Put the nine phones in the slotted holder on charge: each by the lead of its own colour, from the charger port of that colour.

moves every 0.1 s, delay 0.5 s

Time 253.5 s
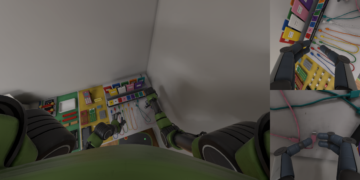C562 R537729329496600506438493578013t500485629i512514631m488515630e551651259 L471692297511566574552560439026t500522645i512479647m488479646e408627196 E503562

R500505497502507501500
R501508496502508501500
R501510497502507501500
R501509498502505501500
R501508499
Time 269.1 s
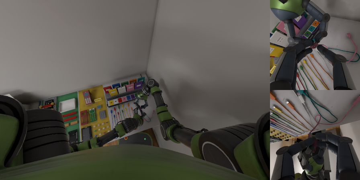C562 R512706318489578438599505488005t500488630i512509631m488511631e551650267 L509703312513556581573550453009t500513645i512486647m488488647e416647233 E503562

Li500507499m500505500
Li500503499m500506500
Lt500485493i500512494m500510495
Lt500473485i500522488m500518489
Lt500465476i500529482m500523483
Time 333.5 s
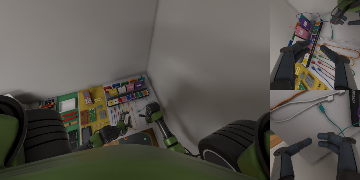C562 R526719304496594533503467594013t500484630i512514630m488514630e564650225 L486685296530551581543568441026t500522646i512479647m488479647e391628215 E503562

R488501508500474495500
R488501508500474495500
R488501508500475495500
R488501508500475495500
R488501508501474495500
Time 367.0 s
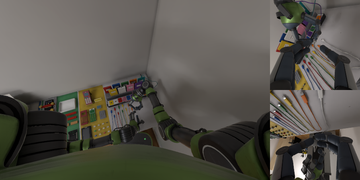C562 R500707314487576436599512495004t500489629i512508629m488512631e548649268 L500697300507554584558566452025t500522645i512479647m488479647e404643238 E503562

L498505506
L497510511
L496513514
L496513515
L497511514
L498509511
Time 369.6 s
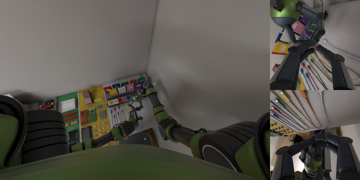C562 R500706314487575435599512494004t500489629i512508629m488512631e548649268 L499703308507554584558566452001t500511646i512492648m488494647e409644232 E503562

Rt500499500i500501500m500501500 Lt500470479
Rt500498500i500502500m500503500
Rt500496500i500504500m500504500
Rt500495500i500505500m500505500
Rt500495500i500506501m500504500
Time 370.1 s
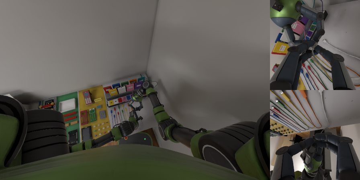C562 R500706314487574435599512494004t500489629i512508629m488511631e548649268 L499703308507554584558566452000t500506643i512492647m488504641e409644232 E503562

Ri500505501
Ri500504501
Lt500471480i500535477
hold
R501499503
R502498507
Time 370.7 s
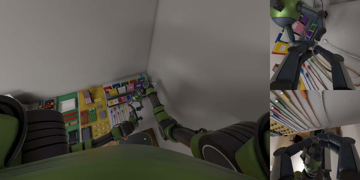C562 R501706314487574435599512494015t500483629i512514629m488516631e548649268 L499703308507554584558566452000t500506643i512492647m488504641e409644232 E503562

R502497507
hold
hold
hold
hold
R501499503t500501500m500498499 Lt500471481i500535476
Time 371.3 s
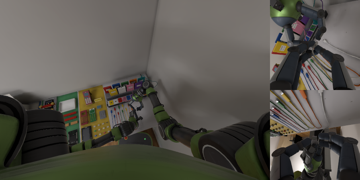C562 R501706315487574435599512494018t500482629i512516630m488517631e548649269 L499703308507554584558566453000t500506643i512492647m488504641e409644232 E503562

R502498507t500503499i500498500m500497499
R503498513503498500500t500501500i500500501m500499499
R504500516506496500500t500502499i500498500m500498499
R503503515511493501500t500500501i500500501m500499500
R502508511515490501500t500502499i500498499m500498499
R501511508519488501500t500499501i500500501m500501501 Li500536475
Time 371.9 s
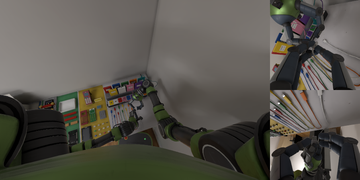C562 R501705316487574435599512494017t500482629i512516630m488517631e548649270 L499703308507554584558566453000t500506643i512492647m488504641e409644232 E503562

R501513505520487501500t500500501i500499500m500500501
R501514505521487501500t500500501
R500514505521486501500
R500514505522486501500
R500514505522486501500
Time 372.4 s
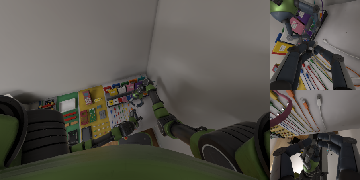C562 R502707322491581443599513503013t500484629i512515630m488514630e547648272 L499703308507554584558566452000t500506643i512492647m488504641e409644232 E503562

R501514505522486501500 Lt500472482
R501515504521487501500
R501516505520487501500
R501518504519488501500
R501522505515490501500
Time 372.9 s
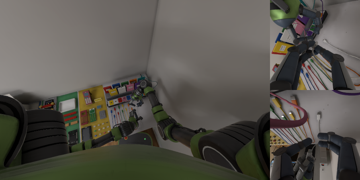C562 R502713325498594466597510524013t500484630i512515631m488515631e548650266 L499703308507554584558566452000t500506643i512493647m488504641e409644232 E503562

R501525505511493500500 Li500537474
R501524505
R500519503
R500512502
hold
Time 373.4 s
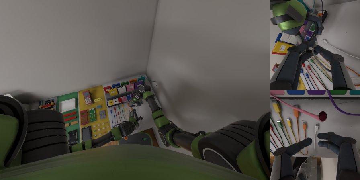C562 R503719328501600493591502542013t500484630i512515631m488515631e549651259 L499703308507554584558566452000t500506643i512493647m488504641e409644232 E503562

hold
hold
hold
hold
R501500499 Lt500473483i500537473
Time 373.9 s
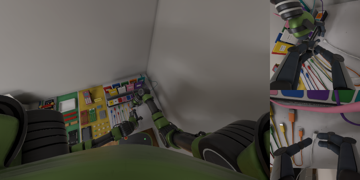C562 R503727330501600500589499546013t500484630i512515631m488515631e549651260 L499703308507554584558566452000t500506643i512493647m488504641e409644232 E503562

R500505499500500501500
R500510499
R500516499501501501500
R500519499501501501500
R500518499
R500513499
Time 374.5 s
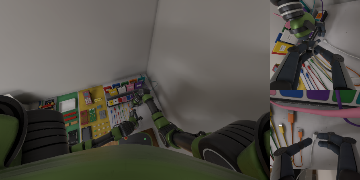C562 R503728330501600500589499546013t500484630i512515631m488515631e549651260 L499703308507554584558566452000t500507643i512493647m488504641e409644232 E503562

hold
hold
Lt500473484i500537472
Rt500504500i500496500m500495500
Rt500505500i500495500
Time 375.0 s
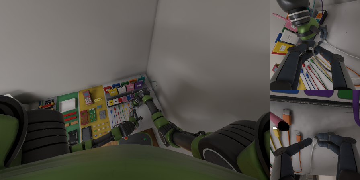C562 R503734330500600501589500545013t500484630i512515631m488515631e548651261 L499703308507554584558566452000t500507643i512493647m488504641e409644232 E503562

R501500499t500505500i500495500m500494500
Rt500505500i500495500m500494500
Rt500503500i500495500m500499500
Rt500500499i500495500
Rt500501499i500500499m500497497
